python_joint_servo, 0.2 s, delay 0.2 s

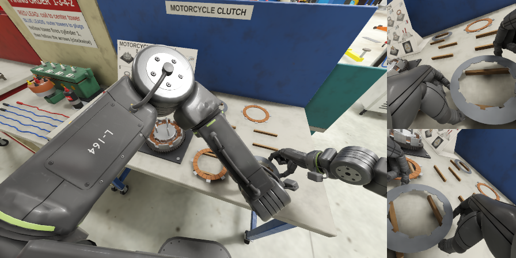R joints 108 88 -130 129 74 -33 27, 399 -258 32, -10 24 -97, 92 39 0, 28, tips 11 11 104, 12 68 105, 5 37 62, -8 34 56, -18 33 50. L joints 108 -19 -118 111 65 -81 165, 351 -143 33, 10 -24 -96, -92 -39 0, 29, tips 10 -11 105, 12 -67 105, 5 -37 62, -8 -34 56, -18 -33 50. Torso joints 689. Base. Camera 131 5 508, 66 7 -75, 10 -99 0
right.servo_j([1.889, 1.529, -2.266, 2.259, 1.293, -0.581, 0.472])
right.gripper.move(0.028)
right.move_thumb(0.011, 0.011, 0.104)
right.move_index(0.012, 0.068, 0.105)
right.move_middle(0.005, 0.037, 0.062)
right.move_ring(-0.008, 0.034, 0.056)
right.move_little(-0.018, 0.033, 0.050)
left.servo_j([1.887, -0.331, -2.058, 1.937, 1.133, -1.414, 2.872])
left.gripper.move(0.029)
left.move_thumb(0.010, -0.011, 0.105)
left.move_index(0.012, -0.067, 0.105)
left.move_middle(0.005, -0.037, 0.062)
left.move_ring(-0.008, -0.034, 0.056)
left.move_little(-0.018, -0.033, 0.050)
torso.move(0.689)
base.move(0.000, 0.000, 0.000)

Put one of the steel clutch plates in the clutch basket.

right.servo_j([1.826, 1.305, -2.019, 2.285, 1.294, -0.701, 0.711])
right.gripper.move(0.026)
right.move_thumb(0.015, 0.012, 0.104)
right.move_index(0.013, 0.066, 0.105)
right.move_middle(0.006, 0.037, 0.062)
right.move_ring(-0.008, 0.033, 0.056)
right.move_little(-0.018, 0.032, 0.050)
left.servo_j([2.035, -0.097, -2.014, 2.143, 1.198, -1.408, 2.842])
left.gripper.move(0.022)
left.move_thumb(0.013, -0.017, 0.104)
left.move_index(0.013, -0.061, 0.105)
left.move_middle(0.005, -0.037, 0.061)
left.move_ring(-0.008, -0.034, 0.055)
left.move_little(-0.017, -0.033, 0.049)
